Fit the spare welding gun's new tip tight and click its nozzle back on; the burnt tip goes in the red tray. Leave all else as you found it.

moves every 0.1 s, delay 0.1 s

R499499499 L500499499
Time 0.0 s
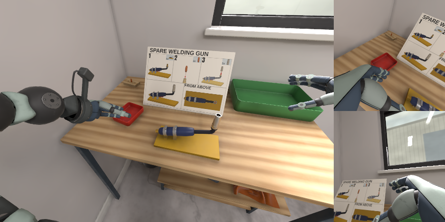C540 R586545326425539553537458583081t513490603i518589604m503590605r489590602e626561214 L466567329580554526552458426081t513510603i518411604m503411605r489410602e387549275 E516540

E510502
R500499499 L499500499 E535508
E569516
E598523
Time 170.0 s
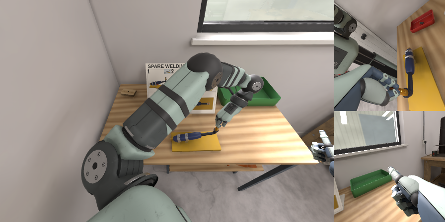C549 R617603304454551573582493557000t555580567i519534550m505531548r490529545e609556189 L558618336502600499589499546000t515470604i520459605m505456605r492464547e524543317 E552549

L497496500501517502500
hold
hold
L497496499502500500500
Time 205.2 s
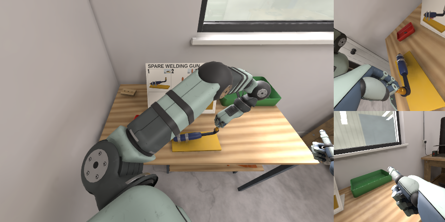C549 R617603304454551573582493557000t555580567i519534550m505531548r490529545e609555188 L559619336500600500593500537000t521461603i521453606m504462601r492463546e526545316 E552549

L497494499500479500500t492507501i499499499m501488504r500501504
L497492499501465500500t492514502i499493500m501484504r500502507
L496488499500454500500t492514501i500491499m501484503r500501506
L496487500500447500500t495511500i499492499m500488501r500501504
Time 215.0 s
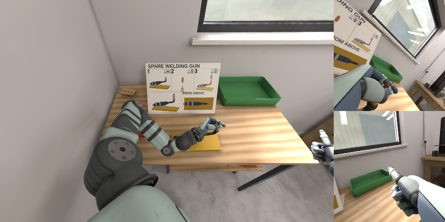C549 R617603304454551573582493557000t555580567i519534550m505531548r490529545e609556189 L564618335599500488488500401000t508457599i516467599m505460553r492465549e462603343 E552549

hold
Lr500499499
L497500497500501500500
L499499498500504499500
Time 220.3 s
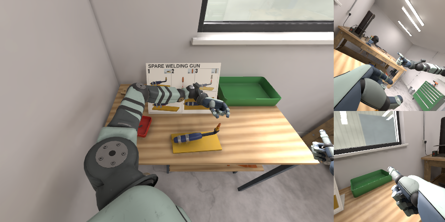C549 R617602304454551573582493557000t555580567i519534550m505531548r490529545e609556189 L559606338506500400400500494018t512482604i513439605m505464562r491466555e471585349 E552549

R475501511508492507500 L492502504509489501500
R462503518511489510500i500501499m500502499r500502499 L488503507514483501500
R454503523514487512500 L486504508517478502500e458474496
R448504525516485514500 L484505509519475503500
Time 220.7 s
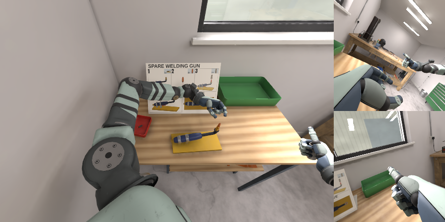C549 R604603311440537571575494566000t555580567i519533550m505530549r490529546e611563196 L556608341525515404403501474018t512482604i513439605m505464562r491466555e457574348 E552549

R446504526517485514500m500502498r500502499 L484506508520475503500
R447504526516485514500i500502498 L485506508521475503500
R451504525515486513500m500502497 L485507508521474503500
R459503521513488511500i500504497m500505496r499503495 L485507507520474503500
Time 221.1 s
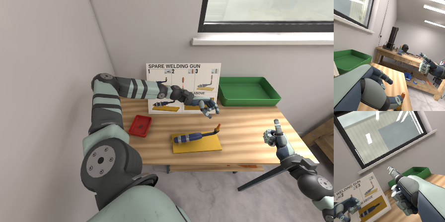C549 R584604321423510563562492578000t555580567i519533550m505530549r490529547e610576207 L552611345553539424416508446018t512482604i513439605m505464562r491466555e442572344 E552549

R467502516510491509500r499503494 L486506507520474503500
R482500507506495505500 L487506506520475503500
R494500501 L489506505519476502500
Rm500504497r500503496 L491505504516480502500
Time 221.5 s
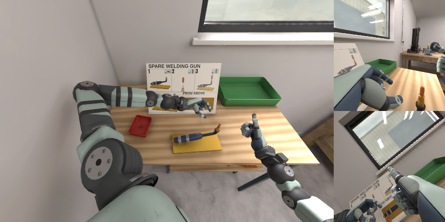C549 R570605327415491551552487584000t555580567i519534550m505530548r490528544e605588219 L546616350574560468444527422018t512482604i513439605m505464562r491466555e429576336 E552549

Ri500503498 L493505503512485502500
R500499499500500500500 L496502502507491501500
L498501500
hold
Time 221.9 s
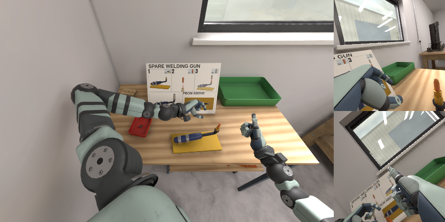C549 R570605328415491551552487584000t555580567i519534550m505530548r490528544e605588220 L544617352576564491458538418018t512482604i513439605m505464562r491466555e429577336 E552549

hold
hold
L500499499
R501499498
hold
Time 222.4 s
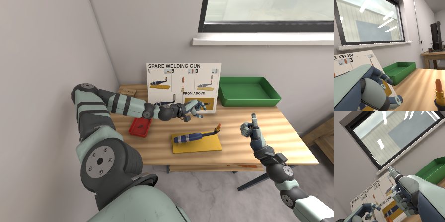C549 R570605328415491551552487584000t555580567i519534550m505530548r490528544e605588219 L544617352576564491459538417018t512482604i513439605m505464562r491466555e429577336 E552549

hold
R500499498
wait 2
R489498505
R479497512
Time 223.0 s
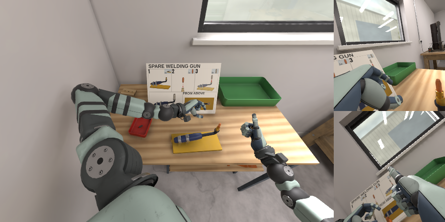C549 R570605328415491552552487584000t555580567i519534550m505530548r490528544e605588219 L544617352576564491459538417018t512482604i513439605m505464562r491466555e429577336 E552549

R470497518e490506519
R467497521
R467498520
R471497518
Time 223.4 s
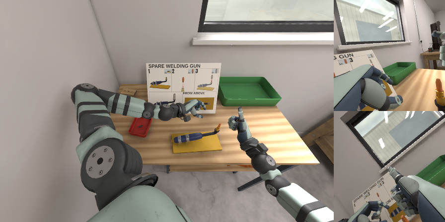C549 R557603336415490551552487584000t555580567i519534550m505530548r490528544e601589227 L544617352576564491459538417018t512482604i513439605m505464562r491466555e429577336 E552549

R477498513
R483498509
R491498504
hold
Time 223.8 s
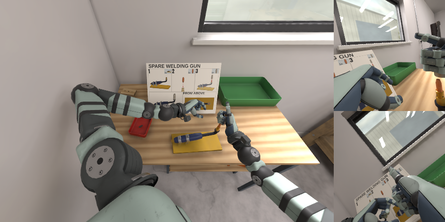C549 R548603342415491551552487584000t555580567i519534550m505530548r490528544e596590234 L544617352576564491459538417018t512482604i513439605m505464562r491466555e429576336 E552549

hold
R500499498
hold
R499501500
R499504501
R499507500
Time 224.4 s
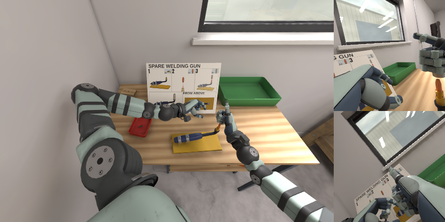C549 R548603342415491551552487584000t555580567i519534550m505530548r490528544e596591235 L544617352576564491458538418018t512482604i513439605m505464562r491466555e429577336 E552549

R499508499
R500509498
R500509498
R500509498
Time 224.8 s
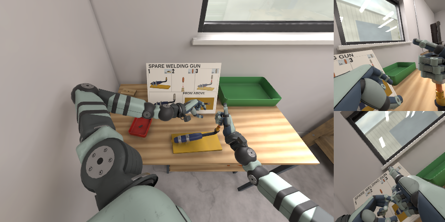C549 R548607343415491551552487584000t555580567i519534550m505530548r490528544e594593236 L544617352576564491459538417018t512482604i513439605m505464562r491466555e429576336 E552549

R500509498
R500508498
R500506499
R499505499
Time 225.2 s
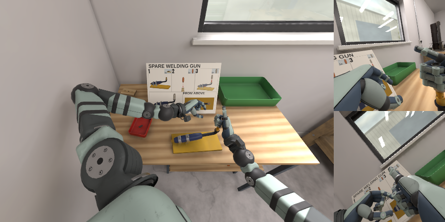C549 R548611342415491551552487584000t555580567i519534550m505530548r490528544e593596236 L544617352576564491459538417018t512482604i513439605m505464562r491466555e429576336 E552549

R499507498i500501498m500502498r500502499
R499508499i500502498
hold
R499507499
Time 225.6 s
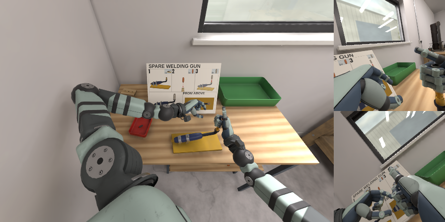C549 R549611343415491552552486584000t555580567i519533550m505530548r491528545e593596237 L544617353576564492459538418018t512482604i513439605m505464562r491466555e429577337 E552549

Ri500504497m499505497r499503494
R499506499
R498502498
R498498498
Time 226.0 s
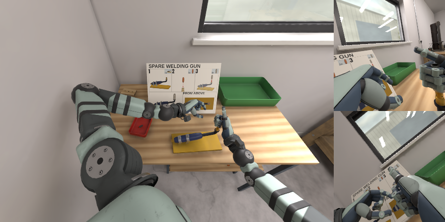C549 R549611343415492552552486584000t555580567i519534550m505530548r490528544e593596237 L544617353576564491459538418018t512482604i513439605m505464562r491466555e430577337 E552549

R498497498
hold
R499500497i500503498
R500503498m500504497
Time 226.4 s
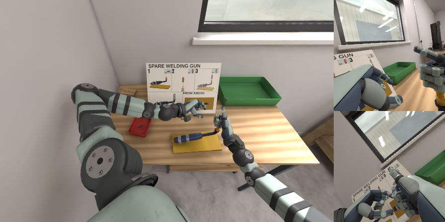C549 R548611342415491551552487584000t555580567i519534549m504530547r490528543e593595236 L544617352576564491458538417018t512482604i513439605m505464562r491466555e429576336 E552549

R500505499
R499505499
R499503498m500504498
hold
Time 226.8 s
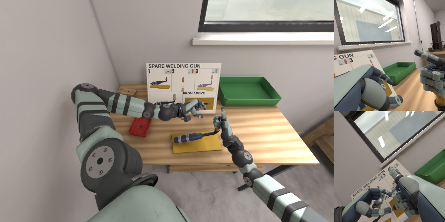C549 R548613343415491551552487584000t555580567i519534549m504530547r490528543e592597236 L544617352576564491459538417018t512482604i513439605m505464562r491466555e429577336 E552549

hold
hold
R500502499
R500505499
R500507498
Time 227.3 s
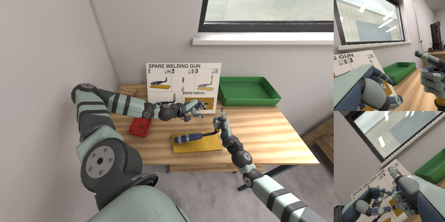C549 R548614343415491551552487584000t555580567i519534549m504530547r490528543e592598236 L544617352576564491459538417018t512482604i513439605m505464562r491466555e429577336 E552549

R500507498
R500507498
R500509498i500502499m500502498r500502499
R501511498
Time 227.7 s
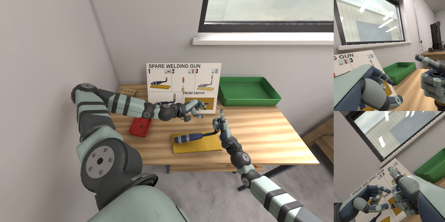C549 R548616343415490551552487584000t555580567i519534550m505530547r490528543e591599237 L544617352576564491459538418018t512482604i513439605m505464562r491466555e429577336 E552549

R501512499i500502498
R500513499r500502498
R500515499i500504497m499505497r499504495
R500518499
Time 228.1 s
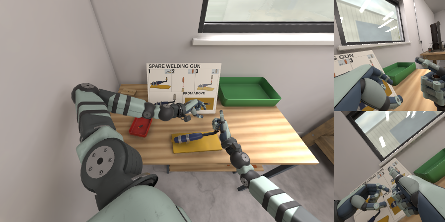C549 R548618343415492552552485584000t555580567i519533550m505530548r491528545e591600238 L544617353576564492459539418018t512482604i513439605m505464562r491466555e430577337 E552549

R501519499
R501516499m500505497
hold
R500511499
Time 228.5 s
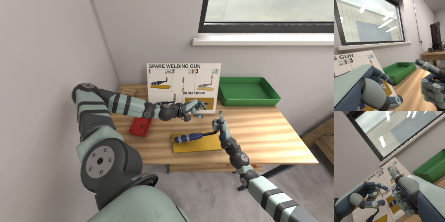C549 R548619344415493552552485584000t555580567i519534550m505530547r490528544e590601239 L545617353576564492459539418018t512482604i513439605m505464562r491466555e430577338 E552549

R500507498
R500503498
R500500498
R500499498
